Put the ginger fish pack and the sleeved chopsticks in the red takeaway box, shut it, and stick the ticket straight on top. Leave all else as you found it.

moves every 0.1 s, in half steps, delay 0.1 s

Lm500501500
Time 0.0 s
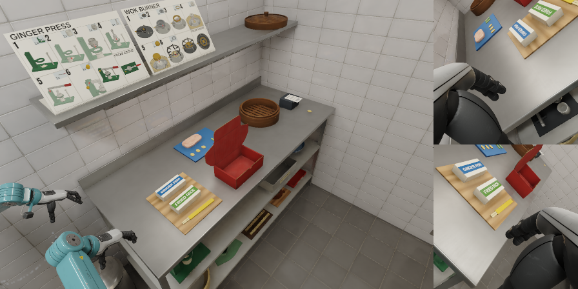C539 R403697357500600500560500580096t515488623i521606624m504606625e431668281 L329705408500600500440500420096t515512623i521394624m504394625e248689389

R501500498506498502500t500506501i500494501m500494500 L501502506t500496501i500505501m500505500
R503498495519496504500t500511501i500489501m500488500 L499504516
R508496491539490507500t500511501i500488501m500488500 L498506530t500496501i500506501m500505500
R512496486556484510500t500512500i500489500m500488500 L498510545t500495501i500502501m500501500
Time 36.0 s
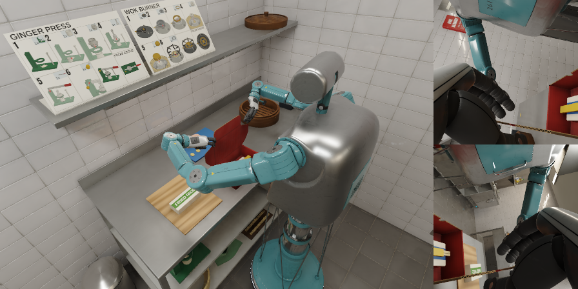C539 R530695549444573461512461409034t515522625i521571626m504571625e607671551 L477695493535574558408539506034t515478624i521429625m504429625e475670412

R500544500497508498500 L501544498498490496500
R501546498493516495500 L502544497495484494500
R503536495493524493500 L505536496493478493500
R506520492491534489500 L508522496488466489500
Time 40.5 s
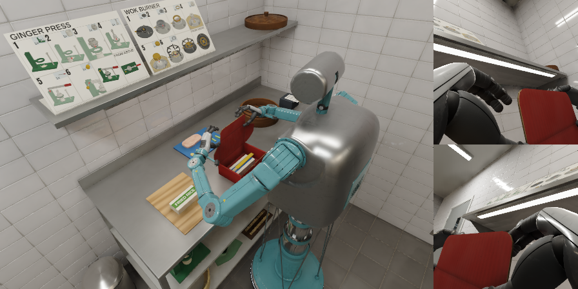C539 R522689542429537440448415510056t515511624i521582626m504582626e630694538 L489689505552537577515585449056t515489625i522418626m504418625e489692390

L507510507
Rt500499500 L504508505501500503500t499506499
Lt501496500
R501498498 Lt501493500
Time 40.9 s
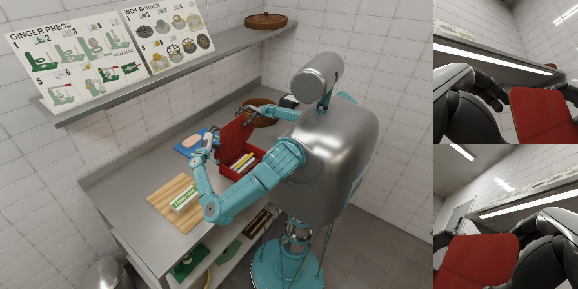C539 R523690542429537440448415508055t515512624i521582626m504582626e630693538 L490690507552538577514585449063t514496624i522418626m504418625e490693392

hold
R502500501 Lt500498500
R503502507 L505498503t500498500i500502500m500501500
R507500512498498499500 L512498508t500494500i499504500m500502500
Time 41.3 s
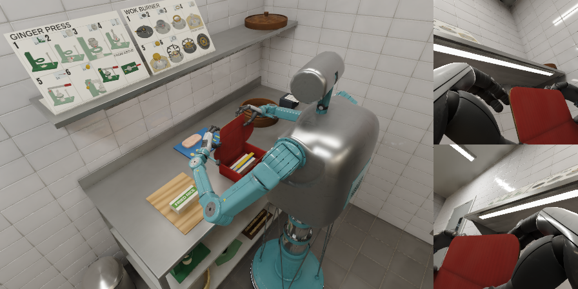C539 R523690542429537440448415508056t515511624i521582626m504582626e630693538 L490690506552538577513585449057t515490624i522418626m504418625e490693392

R510498517 L514498512499498497500t500498500i499500500m500500501
R510500517498498499500 L513502513499496497500i500498500m500499500
R507500512498498499500 L509502508499496497500m500499500
R502500504 Lt500501500
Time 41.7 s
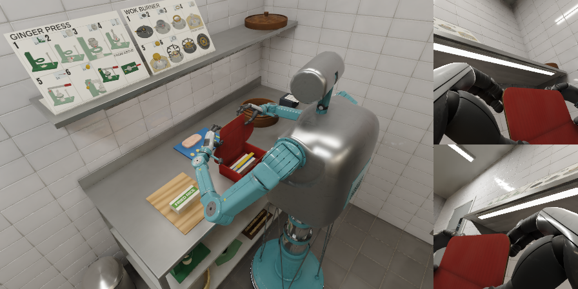C539 R525690545430537439448415509056t515511624i521582626m504582626e631692539 L493690509551538577515585449054t515487624i521419626m504418625e490694393

hold
hold
hold
R498500499508498503500 L501500503502502508500
R498500496519494508500 L502500504504506519500
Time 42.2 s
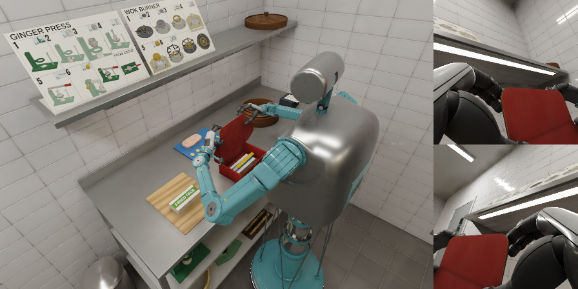C539 R525690546430537439448415508056t515511624i521582626m504582626e630692540 L493690509551538578516585449055t515488624i521418626m504418625e491694393

R496498495534490514500 L504498505510510536500
R497500491544490521500 L506500502514512546500
R502500487550492527500 L511500498520510552500
R510502482549494531500 L517502492523506555500
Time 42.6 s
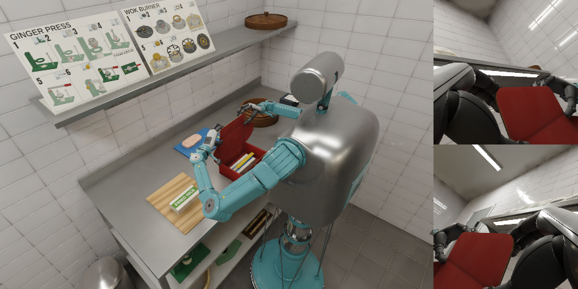C539 R525690544429544445458411483056t516511624i521582626m504582626e627691541 L494690509545544578489589456055t516488624i521418625m504418625e489692395

R511506481549496534500 L518506491526504554500
R510508482549498534500t498501500 L518508491526502554500t496500500i500501500
R509510484549498534500t497501500 L517510492526502554500
R510510485551498532500t496501500e506512487 L517510492526502554500t495500500
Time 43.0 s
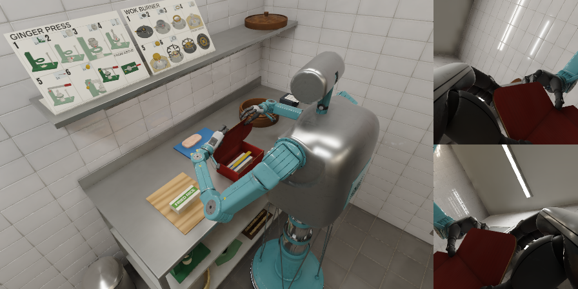C539 R526691541420543459480416450057t517511624i521582626m504582626e627692540 L497691508529544585454584472056t518489624i520418625m504418625e490693395

R510512482552500531500 L518514495525502556500t494500500i501500500
R509514484552500531500t496501500i501500499 L518514495522500556500
R507518486554500527500t496501500 L515516496519498557500t494499500
R505518489552502523500 L514518497515498556500t494499499i502499500
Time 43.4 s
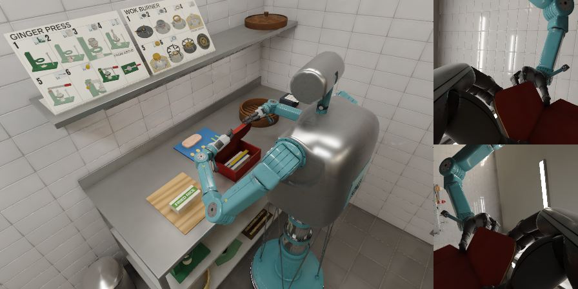C539 R528693539411537474497437423056t516511624i521581625m504582626e630694537 L500694507513537592424563485055t517489625i520420625m504418625e491695393

R503514492542502517500t496501500i501501500 L511516498511498544500t494500499e501500491
R502508494528502512500 L507510500506500531500i502498500e503502495
R499504497i501501501 L504506501501500516500e501500498
R500500500504500501500i500501501 L502502501501500506500i502497500
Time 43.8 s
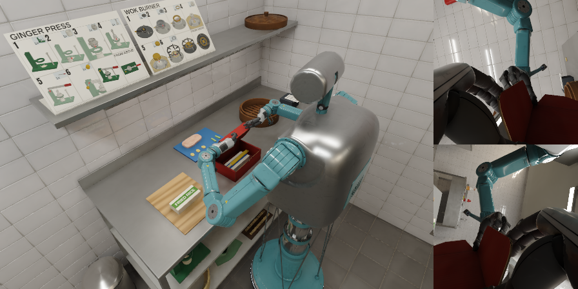C539 R529696537406532484501459409056t515511625i522582625m504582626e633695536 L501696506502533594409541488054t514488624i521420625m504418625e492695391

hold
Ri500501500 Li502496500
hold
R499500497 L500502500
R499500494t497501499 L498502496t497501500 B501498501
R497500491502502501500i500499500 L498500492i501497501 B502495502
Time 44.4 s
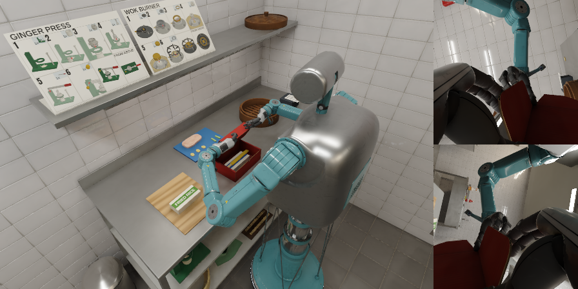C539 R529696537407532485501460409057t515511625i521583625m504582626e633695536 L501696506502532595409541488055t514487624i521419625m504418625e492695391

R496500488 L496500488499502502500t497502500 B503492503
R497500483t498502500 L495500487t497503500 B504490504
R496500481500502500500 L494502484 B504488505
R496498478t498503500 L494502481501502503500t498503500 B504487505
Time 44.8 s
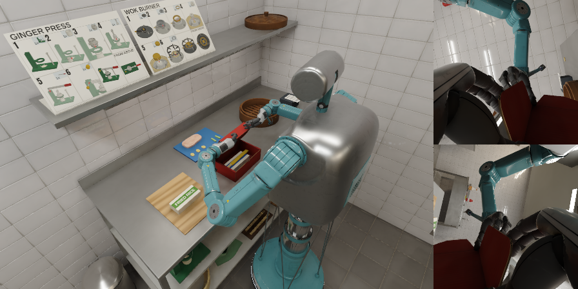C539 R528696537406532485501460408057t515511624i521583625m504582626e634696538 L501696506502533595409540488055t514487624i521417626m504418625e494694391

R497498476500502500500 L494500481i501499500 B505486505
R497498476 L494500481499502502500 B505486505
R495500479500502500500 L492502483 B504487505
R495500482 L494502484500502500500 B504489504
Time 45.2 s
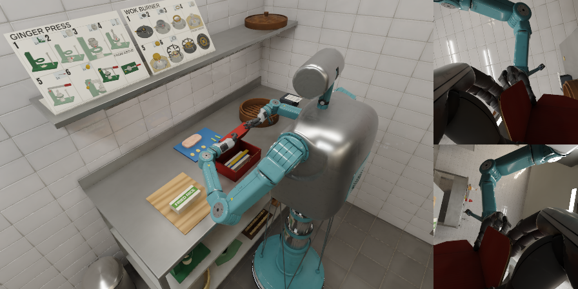C539 R529696537407532485501460409057t515511624i521583625m504582626e636697543 L501696506502533595409540488056t514488624i521418626m504418625e497693392

R497498483502502501500 L496500485502502501500t498502500 B503491503
R496498488i499499500 L495500489 B503493502
R498500492 L497502493499502502500t499502500i502499499 B502496502
Rt497503500 L499502497
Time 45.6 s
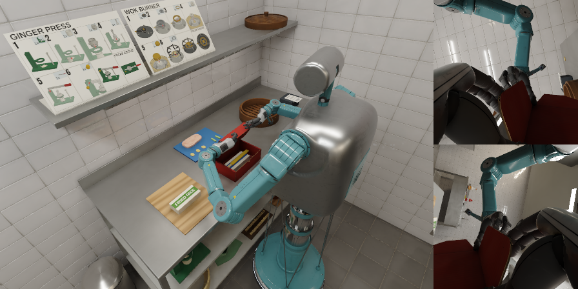C539 R528696538406532485501460408057t515511624i521583625m504582626e638697547 L501696507502532595409540488056t515489624i521418626m504418625e499693393

Ri500499500
hold
Ri501499500 Li501500500
Li501500501
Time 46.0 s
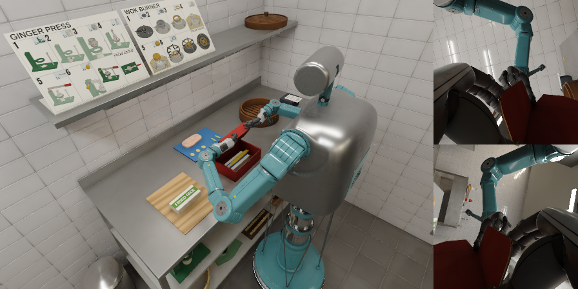C539 R528696537406532485501460408056t515512624i520582625m504582626e638698547 L501696506502533595409540488056t515489624i522418625m504418625e499693393

Rt498502500 Lt498501500
hold
hold
R499500502494498498500 L497498501499502494500
R499498504489496495500 L496498502497504486500
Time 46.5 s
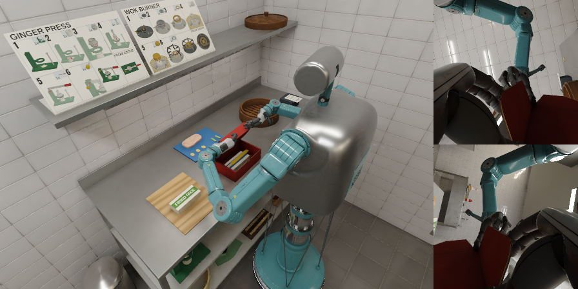C539 R528696537406532485501460408056t515511624i521582625m504582626e638698547 L501696506502533594409540488056t515488624i521418626m504418625e499693393

R499498509480494491500 L492498502496510478500
R498498511472492488500t499502500 L488498504493512471500
R493496514469492486500 L484496509491510467500i500501500
R489494516469496486500t501499500i501500500 L482494512490508469500t500501500
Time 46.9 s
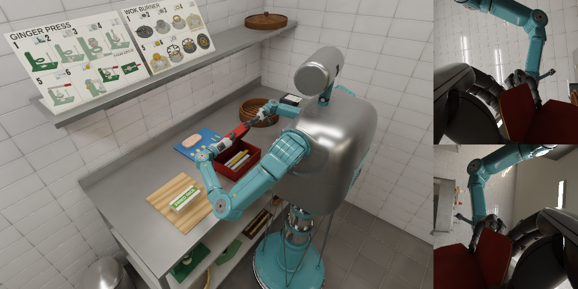C539 R528696538409534476502447415054t513513624i521582625m504582626e635697548 L500696507513534593416553492056t514488624i522417626m504418625e498693397

R485492519474500485500t502498500 L480492515489502473500
R479490520479504485500 L478490519489498478500i500503499
R476490520481506485500i500499500 L476488520486496481500
R476492520486506485500 L475490522487494484500t500501500
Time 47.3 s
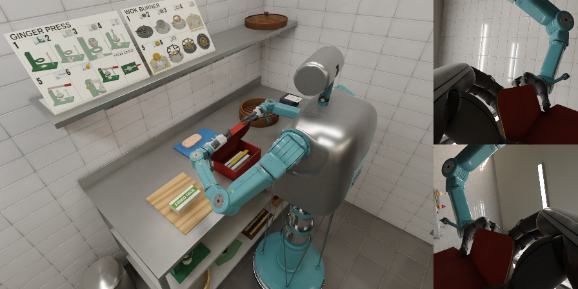C539 R525694542413538468496431427056t515512624i522583625m504582626e630696549 L496694509522538590428569489056t514489624i522417625m504418625e497692402

R476494520490504486500i499499500 L477492523486494488500i500502500
R476496520493504485500 L478496521488496492500
R480498515495502489500 L483498518491498496500
R488498511497502493500 L489498512492498497500
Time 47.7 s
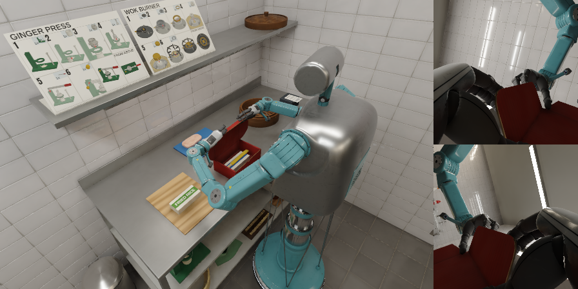C539 R521693546416544468487426434056t515511624i521583625m504582626e626694552 L492693514523544587436574480056t515489624i521419625m504418625e494690406

L494500505t499500500
R499500502 Li500501501
hold
hold
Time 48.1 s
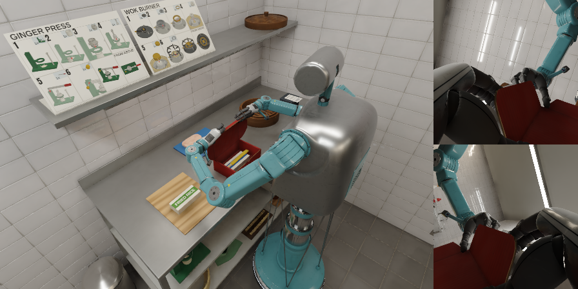C539 R519692547417546468484426435056t515511624i521583625m504582626e625693553 L490693515523547585437574477055t516488624i521418626m504418625e493689408

R499502497506500502500 L502502501503500507500
R501506496514500507500 L504506501507500515500
R503510492525500513500 L508510498511498527500
R504512491534500518500 L509512497514498536500t498501500
R504514491538502519500i501499500 L511516498513496541500i500501499
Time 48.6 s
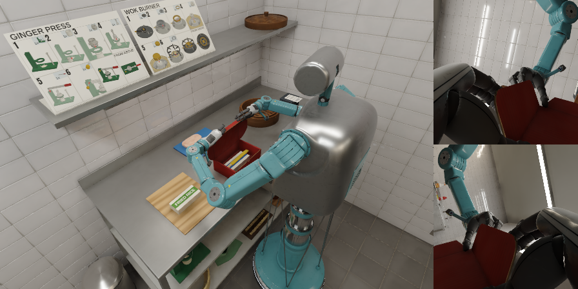C539 R519693547415545472487432428056t515511624i521582625m504582626e625693553 L491693515518545587430569479055t516488624i521419626m504418625e493689407

R501516491539502517500 L510516500511496541500t497502500i500500499
R500514493531502512500 L507514500508498534500
R499510494522502507500 L504510501506498523500i501499500
hold
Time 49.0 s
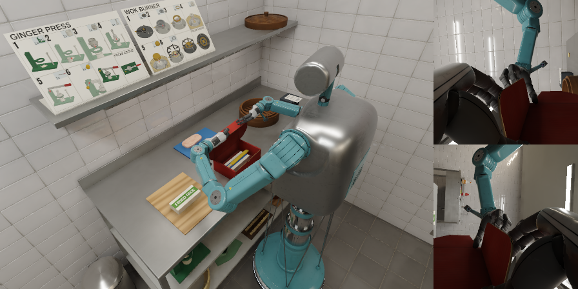C539 R520696545410540485493451413055t516512624i521581625m504582626e628694552 L493696515504541591414549482053t515487624i520420625m504418625e494690403

Ri501501500 Lt498503500i501498501
Li501498501
Rt499499500 Lt498504500
Li501498500
R500500500502502497500i500501500 L500500500498498503500
R503498502507506490500i500502500 L498500499491496506500t498504500i501499500
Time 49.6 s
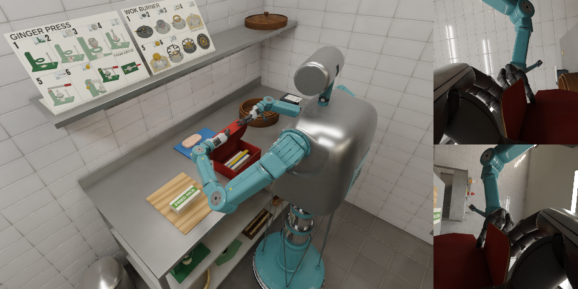C539 R520696545409540487493455411055t515512624i521581625m504582626e629694552 L493696515502540592412545482054t515487624i521418626m504418625e494690402

R508496503516510487500e520484516 L496496495484492513500t498504500
R511494505526514484500 L495494489479488524500
R514494512533512487500i501500500 L490494486482490534500t499504500i501501500
R514496519539504496500i501498500 L483498486492498540500
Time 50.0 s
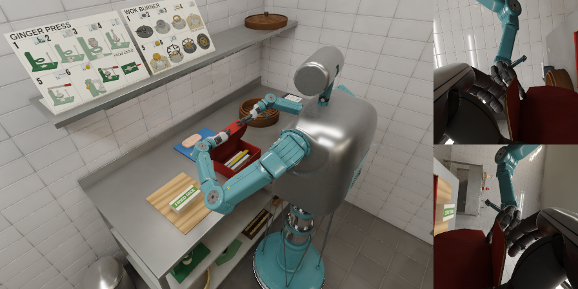C539 R521696546412548498484466408057t515511624i521584625m504582626e633691555 L492696513493549587410534473057t515488625i521415626m504418625e490685399

R509502526536488500500 L472502488498512535500t500498500i500502500m500501500
R505506535522472500500i501497500 L464508490498526520500t501491500i500505500m500503500
R501508537504466498500 L463508494495532504500t502485498i500509499m500505499
R499510533488472492500i500496501 L468510497492528490500t501502500i500503500m500499500
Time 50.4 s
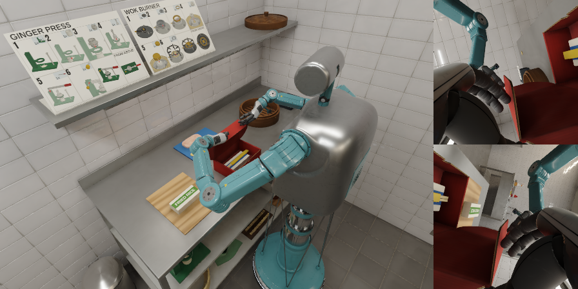C539 R524696551413549503490488401058t515511624i521585625m504582626e633685560 L487696510488549586403512479055t515487625i521416626m504419625e487679398

R499512526476482486500 L475512497488518475500t500507500
R498514518466492479500i500497500 L484516499484508463500
R498514511466500479500i501496500 L489514502484502463500i501502500
R497512508474502485500 L492512502488498472500
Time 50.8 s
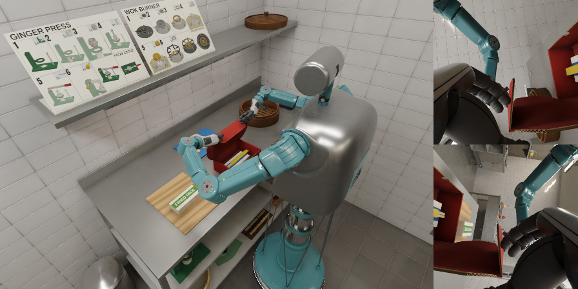C539 R524698556419555482503473404057t515511624i521584626m504582626e623683561 L483698510509555583404527492055t515487624i520417626m504418625e485679408

R499508504485502490500i501496500 L496508502491498484500
Ri500495499 Li501504500
Ri500495499 L500502500498500499500
R499502502500500500500 Li501505500
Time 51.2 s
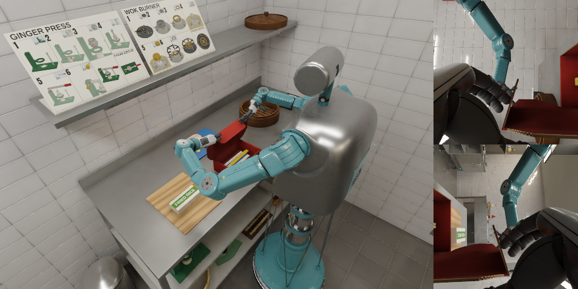C539 R524700556423559475499460408057t515511624i521583626m504582626e621683561 L482700510516558580409540490056t515488624i521416625m504418625e486679411

hold
Li501505500
hold
L499502502498500499500
R499502502493500495500 L499504502496500492500i501505499
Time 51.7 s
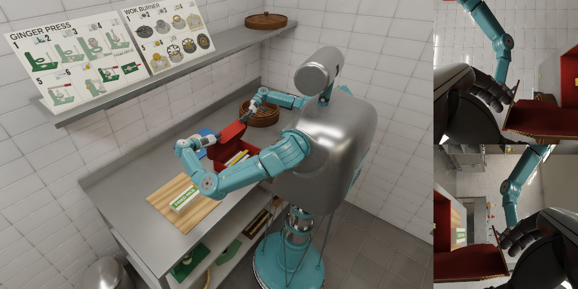C539 R524700556423558475499460409057t515511624i521582625m504582626e621683561 L482699510516558580409540490056t515488624i521417626m504418625e486679411

R500506500484500489500 L500508500492498483500
R500510500469502481500 L500512500485498468500
R501512498458502476500 L501514498480498455500i500504500
R499514497452502472500 L501514498477496448500
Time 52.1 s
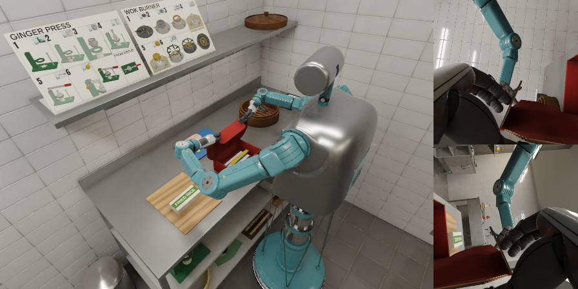C539 R524701556427561468496449414056t515511624i521581625m504582626e619683560 L482701509523560576415551486055t515488624i522418625m504418625e486680413

R499516497449502472500 L503516499477496445500
R502516497449504475500t501501500i500498501 L504518498480496445500
R501518496449506479500i500499501 L506518499486494447500i499504500
R500518493451510493500t503501500 L507518500500490451500
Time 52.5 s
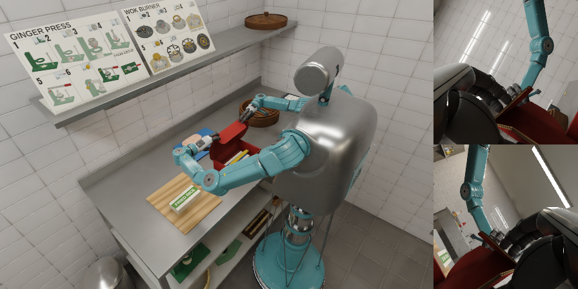C539 R525703555438558447482424437056t513511624i522581625m504583626e613684558 L484703509545558568440576475056t513488624i522418625m504417625e488682419

R501520488454514510500t504501500m500499499 L512520501514486454500t504500501m500502500
R502522482460512523500t505500500m500498499 L517522500526488462500t506500501i499503500
R505522479470508530500t506500500i499499499m500497499 L523524499534492472500m500504499
R512522472492502533500m500496499 L528524490533498494500t507499500
